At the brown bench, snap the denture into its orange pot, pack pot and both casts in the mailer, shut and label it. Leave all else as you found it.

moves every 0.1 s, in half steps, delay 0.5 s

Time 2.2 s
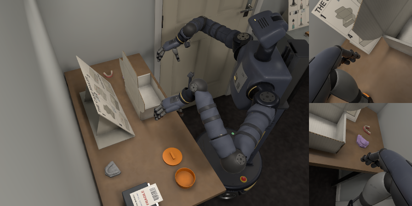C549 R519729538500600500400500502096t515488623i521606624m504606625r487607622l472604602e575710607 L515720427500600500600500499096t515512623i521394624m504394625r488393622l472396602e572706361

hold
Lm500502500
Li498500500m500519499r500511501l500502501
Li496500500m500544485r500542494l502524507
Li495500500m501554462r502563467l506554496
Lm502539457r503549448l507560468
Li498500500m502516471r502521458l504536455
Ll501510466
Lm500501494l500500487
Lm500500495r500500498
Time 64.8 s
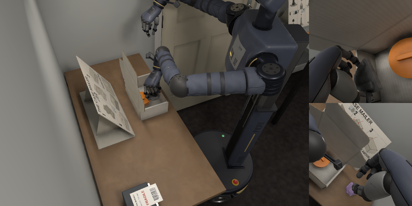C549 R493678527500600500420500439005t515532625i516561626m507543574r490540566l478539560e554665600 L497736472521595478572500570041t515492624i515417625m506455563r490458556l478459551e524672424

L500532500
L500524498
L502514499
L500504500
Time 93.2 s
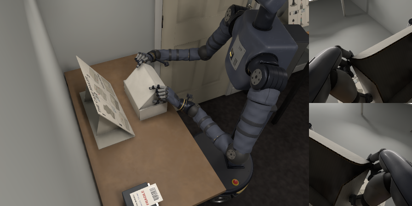C549 R476725511444524420500404471037t513511624i516581625m506544567r490540559l479540553e577731558 L497725462404524512521596480044t512493624i515413626m507456570r490460562l478461557e586727380

R493490504513500505500t502502500i500498500m500500502 L500498494489500495500t503503500l501500501
R494484509519502499500r500500502l501500501 L498498491487500495500t503502500
R500478510518506486500l501500501 L498498493487500495500t503501500
R506476510514512477500t501499500i499503500m500500503r500500502l500500502e527482558 L501498496491500496500t500499500i500501501
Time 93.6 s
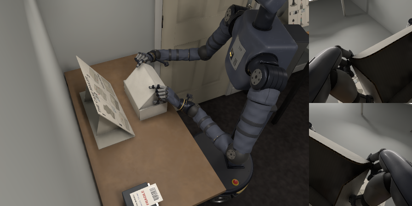C549 R476725511444524420500404471037t513511624i515583625m506544569r491541562l479539556e577731558 L497725462404524512521596480051t513498624i515408625m507456573r490459564l478461558e586727380

R510476509512514470500t501489500i500512500r500500502e529476565 Lt499498500
R513476507510514468500i500512500e524468568
R511476507510516469500t500492500e514456574 Lt499499500
R509478506510516469500 Li500503500
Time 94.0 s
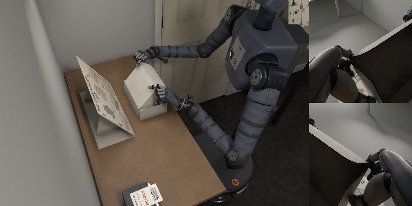C549 R474722512444533424499408461035t514512624i515580625m506544572r490541564l479540557e576730561 L496724461405528510524593472055t516501624i515406625m507456574r490459566l479461560e587726378

R511476505510514469500
R509476504510514469500 Li500503500
R507480504509514471500
R509484504506512475500
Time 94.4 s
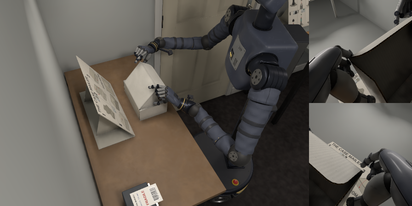C549 R477718514446552434474415454050t515503624i515592625m506544574r490541566l478540559e581724575 L497724461405530509526592470054t516499624i515406625m507456574r490459566l479461560e587725377

R509484504505510479500
R508486502505508481500
R506488500507508481500e491484504 Li501502501
R508490494512510476500
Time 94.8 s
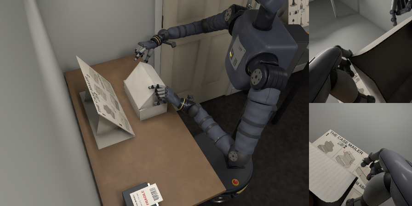C549 R479714516453569444451427452053t515500624i515593625m506544574r490541566l478540559e580706594 L497724461405530509526592470053t515499624i515407625m507456574r490459566l479461560e587725377

R507490487519512474500
R509494480523512475500
R509496473525510475500
R510500469527508476500
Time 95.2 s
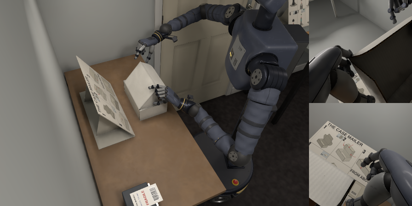C549 R481711517461578451437439453053t515500624i515593625m506544574r490541566l478540559e575688604 L497724461405530509526592470053t515499624i515407625m507456574r490459566l479461560e587725377

R511504466529506476500 Li500502500
R511512464528504478500
R511518464525504482500
R512524468520506484500
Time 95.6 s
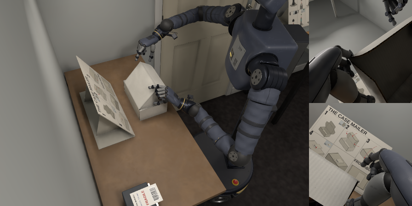C549 R483710514473590466423459452053t515500624i515593625m506544574r490541566l478540559e570690601 L497724461405530509526592470053t515499624i515407626m507456574r490459566l479461560e587725377

R511528474515504489500
R510530478510502492500
R507526481508504494500
R503516488505502495500
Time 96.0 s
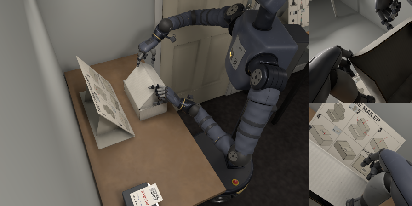C549 R486712507488598486416483449053t515500624i515593625m506544574r490541566l478540559e556692592 L497724461405530509526592470053t515499624i515407625m507456574r490459566l479461560e587725377

hold
hold
R502502500
R502502500500500502500t500505500i500499500 L500498498i499500500
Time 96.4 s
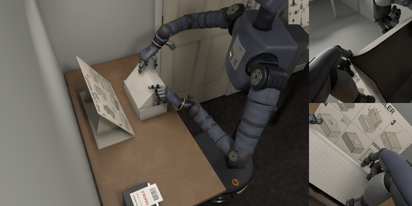C549 R489718502496600497413495451053t515500624i515593625m506544574r490541566l478540559e549694584 L497724461405530509526592470053t515499624i515407625m507456574r490459566l479461560e587725377

R500504498496500507500t500513500 L507482489
R499506498493500513500 L516464477
R499508498489500518500t500502500i500498500 L528450470i501499500
R499510496487500519500t500501500i500494501m500500499 L535442466i501499500
R497512495486500521500t500503500i500491501m500500498r500500498l501500498 L518450461
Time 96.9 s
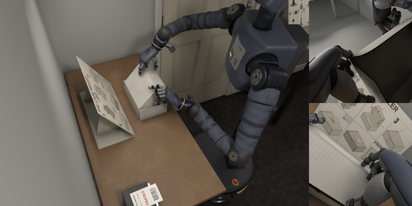C549 R489719501497600498413497451053t515500624i515594625m506544574r490541566l478540559e548695582 L497724461405530509526592470052t515499624i515408625m507456574r490459566l479461560e587725377

R497512495488498522500t501504500m500500497r500500497 L496468460
R499514496488498522500t501507500i500494500m500500497r500500497l500500497 L473490467
R499518496486500521500t501507500i500495500r500500497 L465506475
R504524499486500523500t501508500i501496500 L474508487
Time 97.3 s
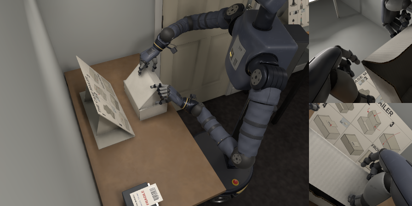C549 R488719501488599493413486452043t515510624i515592625m506544574r490541566l478540559e551697585 L500717456405530509526592470052t515499624i515408625m507456574r490459566l479461560e590722372

R509532504485500527500t501509499i501495499l500501499 L491504496e492496498
R515534508483500529500t501509499i500494499r500501499 Le494496499
R516534508485500527500t501508499i500494499
R517534506486500523500i500493499m500500499
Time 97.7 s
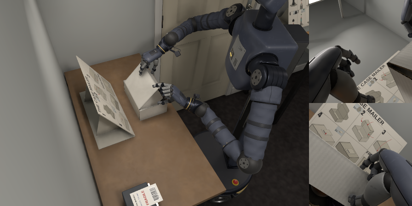C549 R488721500472595485417468454038t514511624i515583626m506544569r490541563l479540557e559701588 L501710448405530509526592470053t515499624i515407625m507456574r490459566l479461560e591717365

R517534506489500520500t500506500
R517530506492500515500i500492499
R516524508493500511500i501492499
R511516507i501491499
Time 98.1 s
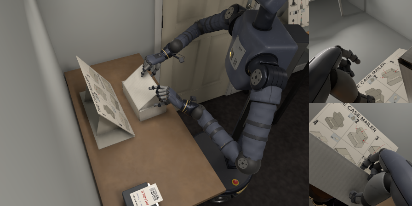C549 R489726500455585474425448459029t515517624i516578625m506544569r490541561l478540555e572708590 L497711447405530509526592470053t515499624i515407625m507456574r490459566l479461560e590716364

Rt500504499i501491499
hold
R500502500
hold
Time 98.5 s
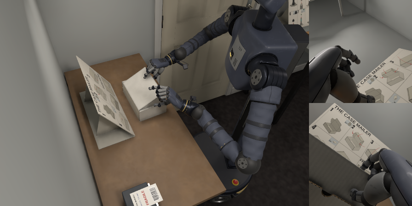C549 R492732501443575468434434463025t515521624i515578625m506544568r490541561l478541555e586716588 L497711447405530509526592470053t515499624i515407625m507456574r490459566l479461560e590716364

R500500500i501494500
R498494500504500493500t500501500i500498500
R494486499510500484500t500499500i500501500
R492476498514500477500t500497500i500503500
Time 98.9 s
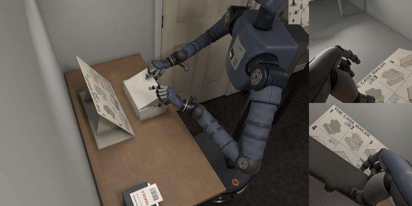C549 R493734502441573466436432464023t515522624i515576625m506544568r490541561l478541555e590718586 L497711447405530509526592470053t515499624i515407625m507456574r490459566l479461560e590716364

R490472498518500469500t500496500i500504500
R490472500519500466500t500496500i500505500e412440515
R490470498518498468500t500490500i500506500m500500503r500500502l500500502
R490470498518498468500i500504500m500500505r500499503l501499503
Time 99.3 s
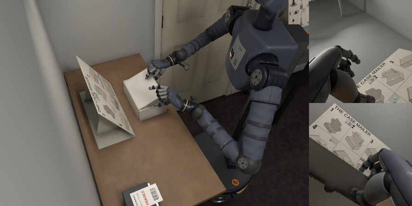C549 R493733502443575467434434464023t515522624i515576625m506544568r490541561l478541555e589717587 L498711447405530509526592470053t515499624i515407625m507456574r490459566l479461560e590716364

R491470496519500466500m500500505r500498503
R491472496518500468500r500499503l500499502
R493474496516500469500m500500502
R495478497513500474500l500500501
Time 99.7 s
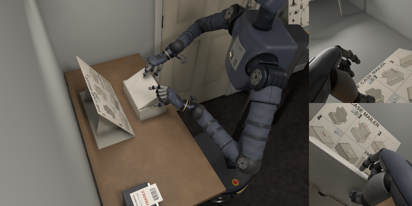C549 R491728502463590479421457456030t515517624i515581625m506544568r490541561l478541555e571705592 L497711447405530509526592470053t515499624i515407625m507456574r490459566l479461560e590716364

R495484497510500484500
R498492500506498491500r500500501
hold
hold
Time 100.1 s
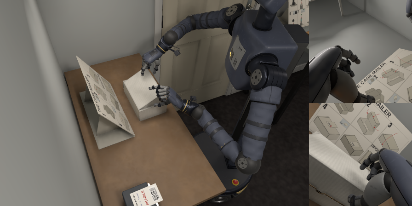C549 R490722502486599492414484452040t515509624i515584625m506544573r490540565l479539558e556697588 L497711447405530509526592470053t515499624i515407625m507456574r490459566l479461560e590716364

hold
R497502497496502507500t500506501i500495500
R495504497493502513500
R497504497490500514500i500495500
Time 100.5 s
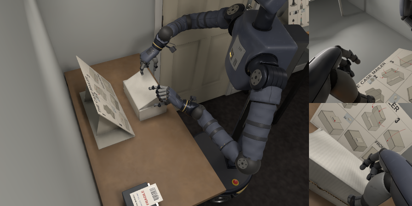C549 R490719501498600499413497451040t515509624i515584625m506544574r490540566l479539559e548694583 L497711447405530509526592470053t515499624i515407625m507456574r490459566l479461560e590716364

R497504497490500516500t500503500i500495500
R495506497492500516500t500503500i500495500
R495506497492500516500t500503500
R495504495490500516500t500501500
R495506495490500516500t500506499i500493499m500500499r500500499
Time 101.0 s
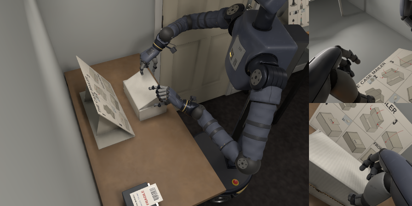C549 R489720501493600496413492452034t515513625i515580625m506544574r490540566l479539559e549695584 L497711447405530509526592470053t515499624i515407625m507456574r490459566l479461560e590716364

R495510497492500516500t501508499i501492499m500500497r500500497l500500498
R496512499491500518500t501508499i501493499m500500497
R502520500486500521500t500498501i499505501m500500502r500500501l500500501
R509528504483500525500i499507501m500500502
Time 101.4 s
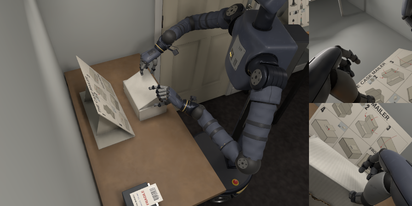C549 R488721500481598489415478452028t515517625i515575625m506544574r490540566l479539559e554698586 L497711447405530509526592470053t515499624i515407625m507456574r490459566l479461560e590716364

R515530508485500527500t500495501m500500502
R516532508485502527500t500498500
R517534506485500525500
R517532506488500522500t500501500e568538490
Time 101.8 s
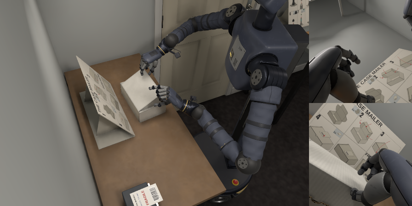C549 R486722499469593483419464454017t515523624i516568624m506544572r490540564l478539558e560701588 L497711447405530509526592470053t515499624i515407625m507456574r490459566l479461560e590716364

R517528506492500516500
R515526506493500511500i500497500
R509518504i500495500
Ri501494499
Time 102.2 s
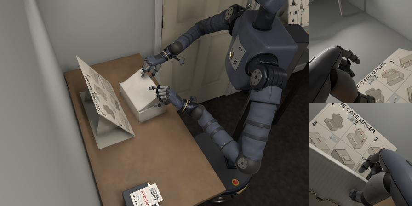C549 R488728500451583472427444460025t515518625i515574625m506543574r490540566l478539560e574709590 L497711447405530509526592470053t515499624i515407625m507456574r490459566l479461560e590716364

Ri501493499
Ri501493499
Ri501493499
Rt500495500i501498500
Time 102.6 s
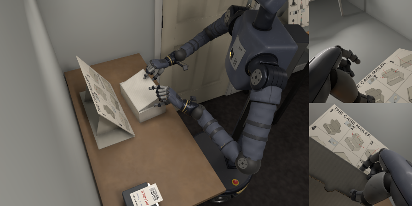C549 R492733501441574466436432464027t515519625i515578626m506543574r490540566l478539560e587716587 L497711447405530509526592470053t515499624i515407625m507456574r490459566l479461560e590716364

R501498502504498493500t500487499i500508500
R501496502510496486500t500486499i500513500
R500494502513494481500i500513500
R501492504515492475500i500506500
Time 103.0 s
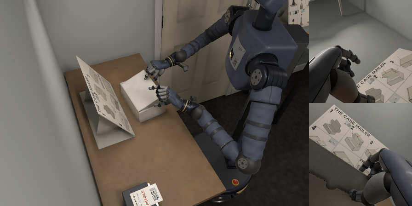C549 R492734501441573466436432464026t515519625i515577625m506543574r490540566l478539560e588717587 L497711447405530509526592470053t515499624i515407625m507456574r490459566l479461560e590716364

R502494507517492473500
R505498505517494475500
R507508506514496479500
R509518506510498484500
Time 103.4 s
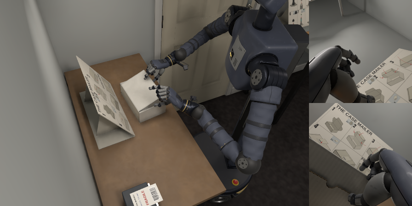C549 R492734501444576467434435462036t515511625i515581625m506543574r490540566l478539560e584713590 L498711447405530509526592470053t515499624i515407625m507456574r490459566l479461560e590716364

R509524506507500489500i500498500
R509528504504500491500
R505528503i500496500
R503528503i500495501
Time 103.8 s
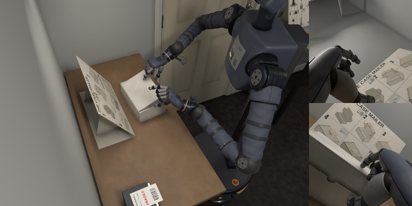C549 R493734503460588475426453452047t515504624i515590625m506543574r490540566l478539560e572701595 L497711447405530509526592470053t515499624i515407625m507456574r490459566l479461560e590716364

R504524501i500494501
R502516500
R500508500i500493501
Ri501494500
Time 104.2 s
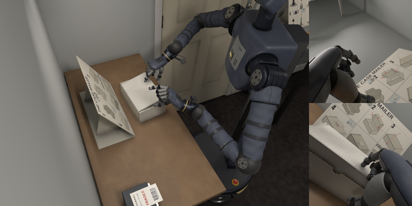C549 R495738504471594480422465448049t515504624i515593625m506543574r490540566l478539560e570699596 L497711447405530509526592470053t515499624i515407625m507456574r490459566l479461560e590716364

Ri501494500
hold
hold
Lt500501500i501498500m499500504
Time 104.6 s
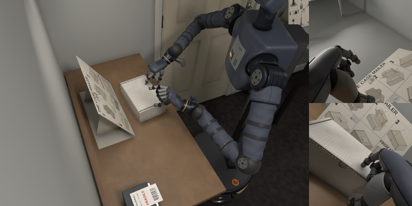C549 R496743504472594480422466448048t515504624i515591625m506543574r490540566l478539560e571701595 L498711447405530509526592470053t515499624i515407625m507456574r490459566l479461560e590716364

Lt500505500i503493500m499498520
Lt500510500i506490500m498477542
Lt500509499i506491499m500445543
Lt500507499i505494499m501448527
Lt500504499m502467507
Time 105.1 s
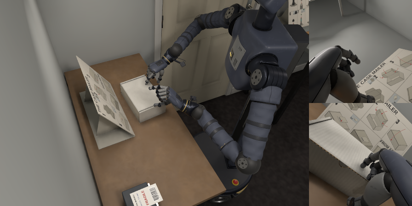C549 R496743504472594480422466448047t515504624i515589625m506543574r490540566l478539560e571701595 L497711447405530509526592470053t515499624i515407625m506456574r490459566l479461560e590716364

Lm501484500
hold
hold
Ri500495501
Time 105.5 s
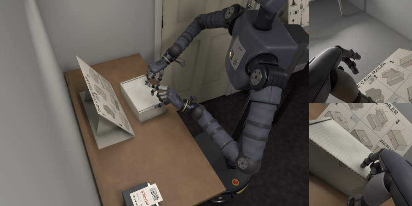C549 R496743504472594480422466448047t515504624i515589625m506543574r490540566l478539560e571701595 L497711447405530509526592470087t515509624i522396625m505419624r490459566l479461560e590716364

R500498500 L500498498t500491502i500505501m500504500
R500478500 L502486482500496498500t500484502i500513501m500512500
R501458504 L506474460501492494500t500485501m500512500
R499450522500506500500i500502500 L512462437500490492500t500490500i500506499m500512500
